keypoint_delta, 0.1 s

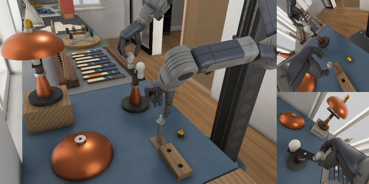R -34 336 889, 0 100 -1, -95 -1 -30, 30, tips 14 23 125, 24 68 125, 6 68 125, -10 42 56, -22 42 51. L 80 415 598, 0 100 0, 32 0 -95, 48, tips 15 -15 125, 23 -78 125, 6 -78 125, -10 -40 66, -21 -39 60. Base. Camera 1348, 0 51 86, 100 0 0

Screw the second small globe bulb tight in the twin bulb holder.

R500502500507499502494499502t500498500i500504500m500504500r500500500l500500500 L500500500501500496498500505t500500500i500500500m500500500r500500500l500500500 B500500500
